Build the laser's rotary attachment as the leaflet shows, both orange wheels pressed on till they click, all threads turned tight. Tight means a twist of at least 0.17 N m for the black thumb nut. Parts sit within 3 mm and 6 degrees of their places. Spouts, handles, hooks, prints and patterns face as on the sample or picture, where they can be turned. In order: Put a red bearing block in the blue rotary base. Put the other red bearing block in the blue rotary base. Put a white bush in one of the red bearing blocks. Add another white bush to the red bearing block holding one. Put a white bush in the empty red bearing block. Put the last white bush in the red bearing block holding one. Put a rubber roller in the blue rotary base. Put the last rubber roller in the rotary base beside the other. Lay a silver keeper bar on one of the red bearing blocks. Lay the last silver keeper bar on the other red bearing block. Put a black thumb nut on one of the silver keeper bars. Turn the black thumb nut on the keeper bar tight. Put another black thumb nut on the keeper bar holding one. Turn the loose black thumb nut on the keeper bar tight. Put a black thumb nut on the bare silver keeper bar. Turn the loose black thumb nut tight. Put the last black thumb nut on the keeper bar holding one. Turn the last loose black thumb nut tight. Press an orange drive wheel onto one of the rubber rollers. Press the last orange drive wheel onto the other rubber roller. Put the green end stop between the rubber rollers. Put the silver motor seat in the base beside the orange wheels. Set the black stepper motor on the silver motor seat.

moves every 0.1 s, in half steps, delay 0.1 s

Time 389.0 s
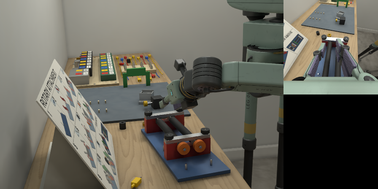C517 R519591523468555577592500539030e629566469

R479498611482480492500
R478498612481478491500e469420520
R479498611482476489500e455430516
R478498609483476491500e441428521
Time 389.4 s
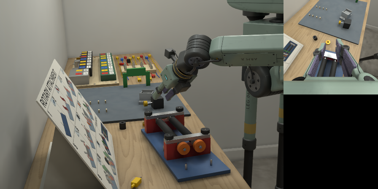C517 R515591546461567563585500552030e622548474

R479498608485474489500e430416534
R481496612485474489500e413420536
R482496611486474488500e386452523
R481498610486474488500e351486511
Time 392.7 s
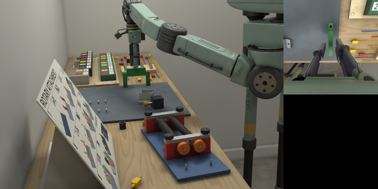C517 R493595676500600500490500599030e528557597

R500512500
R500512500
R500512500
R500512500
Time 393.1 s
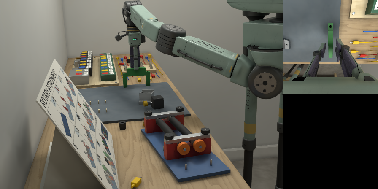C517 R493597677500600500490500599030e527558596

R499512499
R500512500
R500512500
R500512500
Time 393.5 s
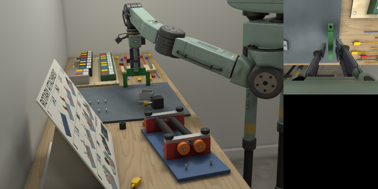C517 R493600676500600500490500599030e526559595

R500512500
R500512500
R500510500
R500506500
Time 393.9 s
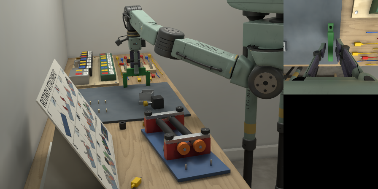C517 R493602676500600500490500599030e526560594

hold
hold
R500500500500500500478
hold
hold
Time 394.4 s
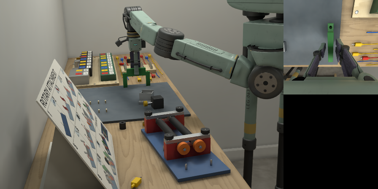C517 R493603676500600500490500599026e526561594

hold
hold
hold
hold
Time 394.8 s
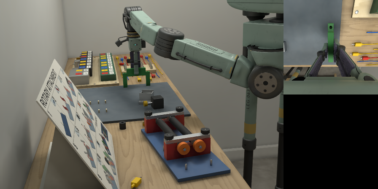C517 R493603676500600500490500599013e525561594

hold
R500474494
R502450485
R509440454
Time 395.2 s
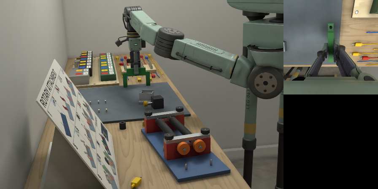C517 R493599676500600500490500599013e526558594

R516450420500498500500
R519464399500496497500e470466384
R521476389500496497500
R521484386
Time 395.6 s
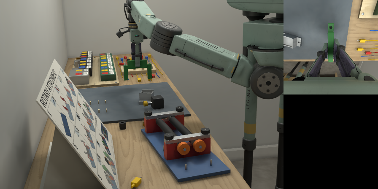C517 R496590659499600501488499599013e520551571

R521490386497498497500
R522492388497496497500
R522492388
R522490385499496499500
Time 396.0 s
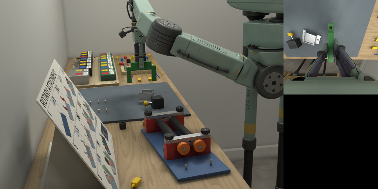C517 R501588636499600500486499599013e520548547

R522490388
R522490385499496499500e523504392
R522492388
R522492388497496497500
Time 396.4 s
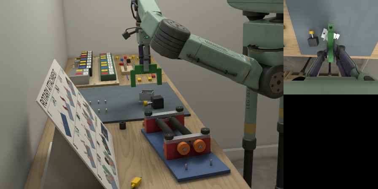C517 R505586613499600501484499599013e525548524

R522492385
R522490385499498499500
R522492388499498499500e550524403
R522492385499496499500e554526411
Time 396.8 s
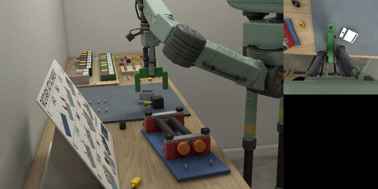C517 R510584589499600500482500598013e534551504

R522492385e571512411
R522490385499496499500e588496415
R522490385e591498422
R522490388499498499500e597496431
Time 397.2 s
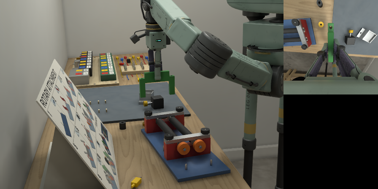C517 R514582566499600500479500598013e551553486

R521492386500496497500e602500437
R522490388e609492447
R522492388499498499500e614486459
R522490385497498500500e612488466
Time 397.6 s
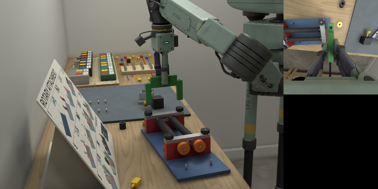C517 R519580543500600501478499597013e573551475

R522492385499496501500e606494474
R519496390500496500500e596500480
R519504396e590498489
R517510414499498499500e575494496
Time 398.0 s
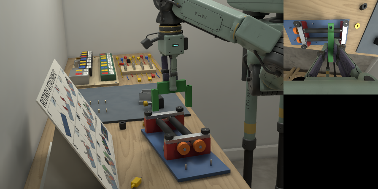C517 R523579519500600501476499597013e594551470

R515516430e555504496
R509524451
R506534462499498501500
R504540478
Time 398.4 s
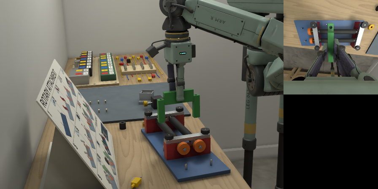C517 R526584506500600501475500597013e603554469

R502544487e520508498
R500546494e522492504
R501540499e517494504
R501524501e508502500
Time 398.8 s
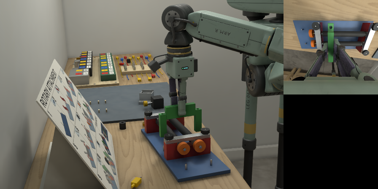C517 R526593503500600500474500597013e607555468

hold
hold
R500498500
R500500500
R500504500
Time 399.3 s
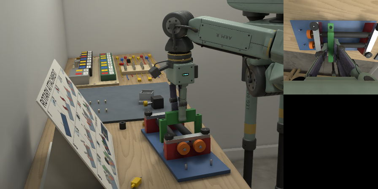C517 R526595503500600500474500597013e607555468

R501510499
R500512497500502500500
R500510497
R500510500
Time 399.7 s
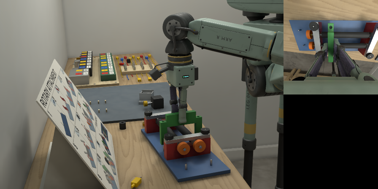C517 R526597503500600500475500597013e608556468

R501508501
R500508500
R500508500
R500510500
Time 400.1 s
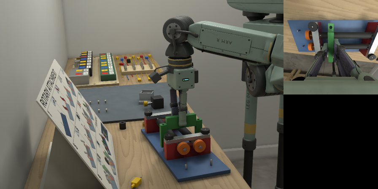C517 R527599503500600500475500597013e608557468

R500510500
R500510500
R500508500
R500508500
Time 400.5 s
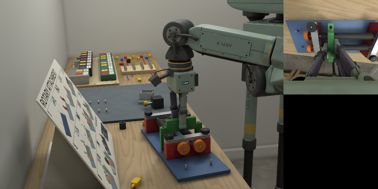C517 R527601503500600500475500597013e608558467

hold
hold
hold
R500500500500500500514
